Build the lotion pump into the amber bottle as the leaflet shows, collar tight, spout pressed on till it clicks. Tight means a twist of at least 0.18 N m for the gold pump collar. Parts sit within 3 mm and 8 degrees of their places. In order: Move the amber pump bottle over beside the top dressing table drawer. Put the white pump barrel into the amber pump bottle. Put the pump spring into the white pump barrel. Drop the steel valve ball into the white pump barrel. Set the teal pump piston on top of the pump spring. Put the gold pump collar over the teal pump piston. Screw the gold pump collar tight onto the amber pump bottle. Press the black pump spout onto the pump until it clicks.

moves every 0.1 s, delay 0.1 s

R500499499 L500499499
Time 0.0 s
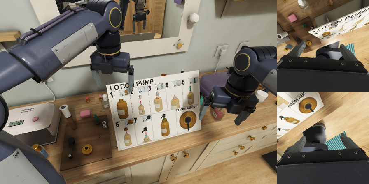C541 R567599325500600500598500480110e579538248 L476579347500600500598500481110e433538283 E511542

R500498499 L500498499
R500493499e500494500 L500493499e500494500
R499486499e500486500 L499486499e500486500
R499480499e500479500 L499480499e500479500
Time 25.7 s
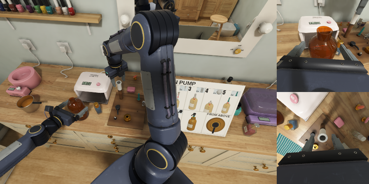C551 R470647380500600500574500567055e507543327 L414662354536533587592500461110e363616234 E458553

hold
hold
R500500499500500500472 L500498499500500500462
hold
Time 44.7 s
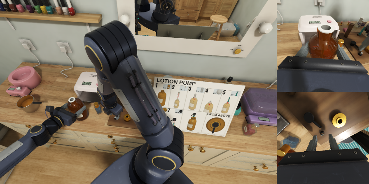C551 R464676342500600500579500439036e483546317 L414663354536534587592500462078e363617235 E458553

hold
R501504500
R501511501
R500516501
R500514501
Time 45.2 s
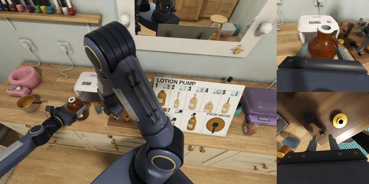C551 R463678343500600500579500439036e481547318 L414663354536534587592500462078e363617235 E458553

R501509500
R501504499
hold
hold
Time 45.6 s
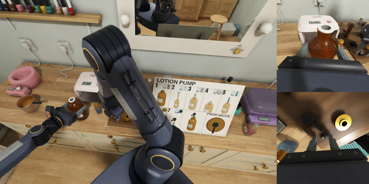C551 R463683343500600500579500439036e479550321 L414663354536534587592500461078e363617235 E458553

hold
R501499500500500500473
hold
hold
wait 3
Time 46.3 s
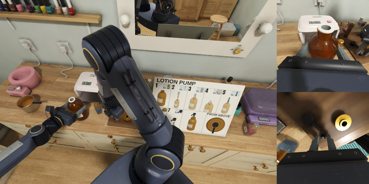C551 R463683343500600500579500439017e479550321 L414663354536534587592500461078e363617235 E458553

hold
hold
R500493499500500501497
R500480499
R500466500
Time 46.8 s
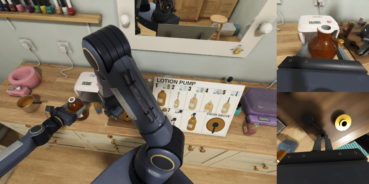C551 R463682343500600500579500439011e480550320 L414663354536534587592500461078e363617235 E458553

R497455500
R493449501
R489447501
R484449502
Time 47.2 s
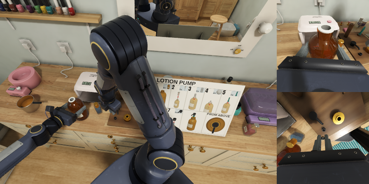C551 R462665343499600500579501439010e490540310 L414663354536533587592500462078e363617235 E458553

R477452503
R469458504
R462464504
R454472505
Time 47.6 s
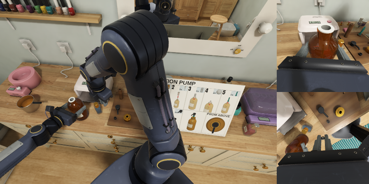C551 R452645345499600500579500439010e496535303 L414663354536533587592500462078e363617235 E458553

R451482506
R449492506
R448500506
R450507506
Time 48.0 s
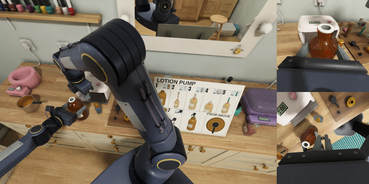C551 R432636347500600500579500439010e485540302 L414663354536533587592500462078e363617235 E458553

R455513505
R468516504
R483516502
R495512501
